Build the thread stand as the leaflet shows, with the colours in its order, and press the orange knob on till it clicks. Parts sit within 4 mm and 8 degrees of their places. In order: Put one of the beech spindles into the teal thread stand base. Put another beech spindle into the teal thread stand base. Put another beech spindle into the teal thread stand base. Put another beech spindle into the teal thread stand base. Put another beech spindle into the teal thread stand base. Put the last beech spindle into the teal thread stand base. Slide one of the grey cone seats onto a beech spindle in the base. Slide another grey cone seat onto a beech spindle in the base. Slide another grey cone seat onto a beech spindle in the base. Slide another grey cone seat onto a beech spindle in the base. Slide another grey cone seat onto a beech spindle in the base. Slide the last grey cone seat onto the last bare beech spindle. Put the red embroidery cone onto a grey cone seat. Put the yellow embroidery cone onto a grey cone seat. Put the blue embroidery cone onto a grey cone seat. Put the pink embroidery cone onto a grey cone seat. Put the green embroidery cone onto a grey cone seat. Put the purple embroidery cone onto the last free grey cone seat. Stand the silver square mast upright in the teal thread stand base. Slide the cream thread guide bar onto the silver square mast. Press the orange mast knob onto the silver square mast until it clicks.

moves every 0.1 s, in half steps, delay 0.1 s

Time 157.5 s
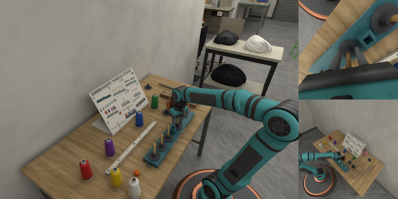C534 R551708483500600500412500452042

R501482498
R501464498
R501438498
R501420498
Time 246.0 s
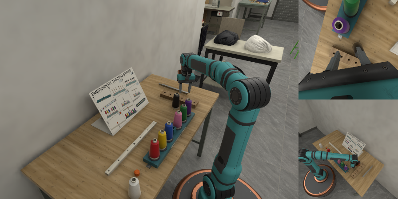C534 R566680537502600493402501483051

R471538621484460496496
R473536619485458494500
R473536620486458493500
R474536619484456491500
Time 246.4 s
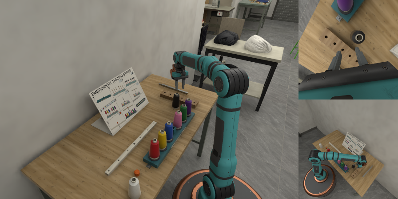C534 R561687558507598484409500460042

R473536621485458490500
R473538622487458490500
R473536623488460489497
R473536621490462490500
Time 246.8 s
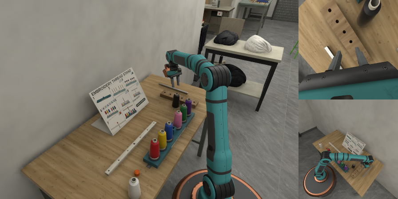C534 R556694580518596478422500438042

R474538619491464489500
R475540609493470490500
R482538594495474491500
R486536568497482493500
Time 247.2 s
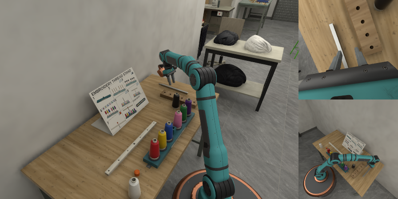C534 R551701601529593477437500422039

R492532546499486496500
R496524522
R498514508500496500500
R500504500
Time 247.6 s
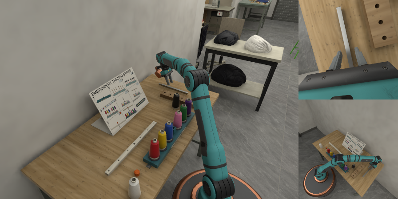C534 R549707611534592478445501417039

hold
hold
R501498497
hold
R501498497
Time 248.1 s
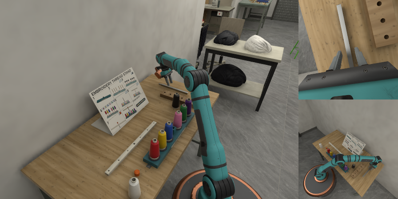C534 R549708611534592478445500416039

R502506499
R501518502
R501534502
R500542500
R502538499
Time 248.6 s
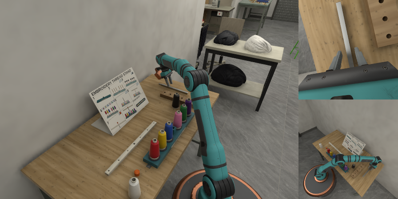C534 R549711611534592478445500416039

R502524499500500500500
R501510497
R501502497
R501498497500500500461
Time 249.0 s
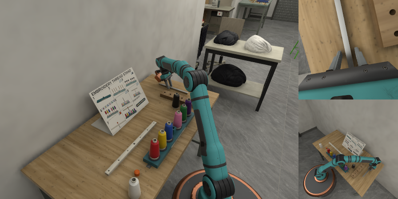C534 R549717612534591478445500416039

hold
hold
hold
hold
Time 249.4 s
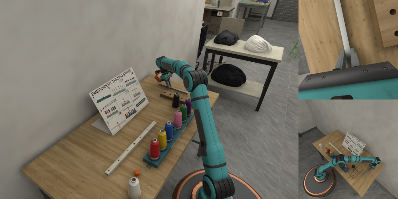C534 R549717612534591478445500416015

hold
R501482497500502500500
R501464497501504502500
R498434494504508507500
R496410491509512511500
R494388485513518515500
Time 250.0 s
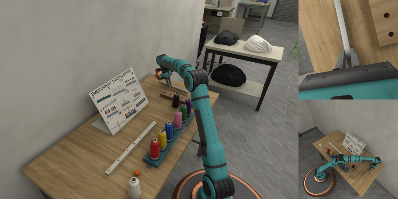C534 R549711611531592478443500418015

R493376476516524518500
R491372462517526519500
R489374449519528520500
R487386437521528521500
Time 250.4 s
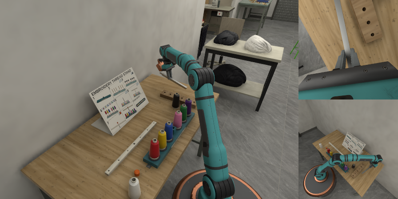C534 R547691607519597484432501427015

R485396428522530520500
R485410417523530519500
R485416410524530518500
R484426404526530518500
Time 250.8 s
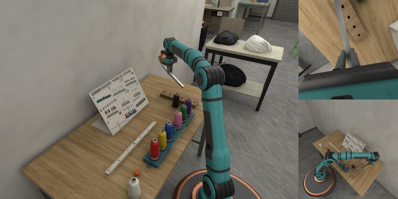C534 R545674595505600495420501440015

R486434399528530520500
R484444395530532517500
R485450394530532515500
R485458393529532513500
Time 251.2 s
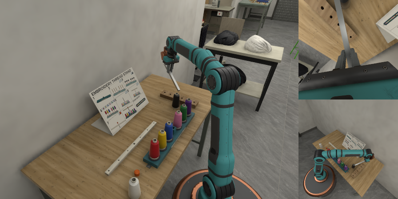C534 R542665580495599510411500454015

R487462393530532511500
R489466392530532510500
R488468392533532509500
R490470391531532507500
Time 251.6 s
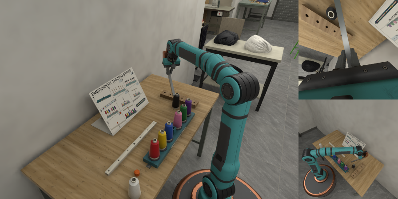C534 R540658560492595531403501475015

R493472391532532505500
R496474389532532504500
R497476389532532502500
R498476385532532501500
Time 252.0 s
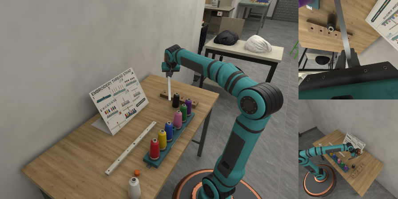C534 R538654542497586550400500494015

R498478384532532499500
R500482382532532498500
R503486380532532496500
R506490375532532495500
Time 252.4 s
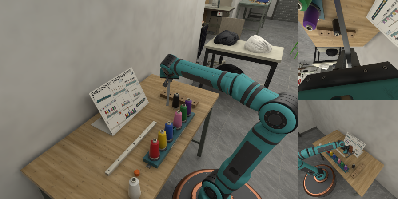C534 R538650522509575566401500513015

R510494371531532493500
R514502369531532492500
R516508368529532491500
R519516369526530490500
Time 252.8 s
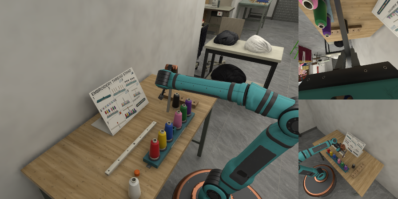C534 R539650500525560576405500531015

R520518370524528489500
R519522380522526489500
R517526396517522490500
R513530422512518492500
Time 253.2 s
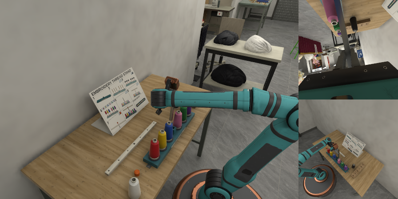C534 R542653478540546579411499545015

R510530447508514494500
R505526472
R502518487
hold
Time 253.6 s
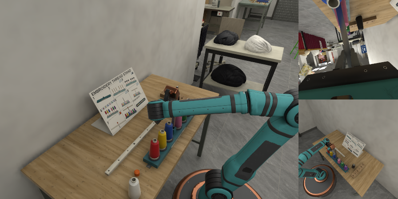C534 R543658470547540579414499551015

hold
hold
R502498499
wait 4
R503498501
hold
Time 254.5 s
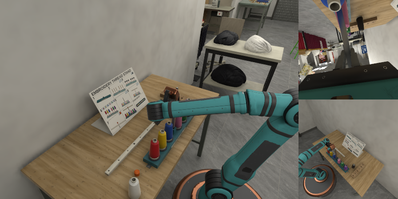C534 R543659469547541578415500552015

hold
R502498499
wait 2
R502498499
R502500499
R502504499
R503504501
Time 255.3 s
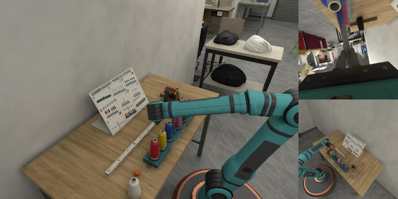C534 R543659470547541578415500552015

R504506500
R503508501
R502510499
R502510499
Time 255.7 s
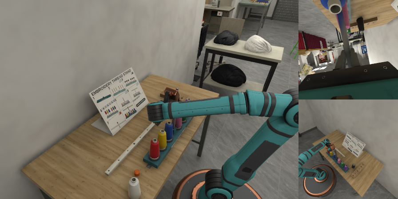C534 R544661470547541578415500552015

R502508499502500499500
hold
hold
hold
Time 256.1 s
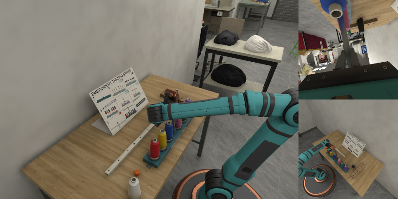C534 R544663470547540578414500552015

R503498498
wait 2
R502508499
R502518499
R502530499
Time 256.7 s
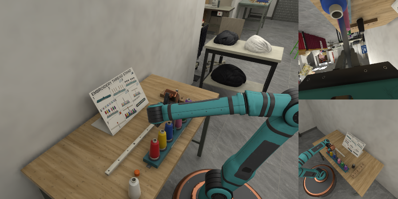C534 R544663470547540578414500552015

R502532499
R502530499
R502522499
R502512499
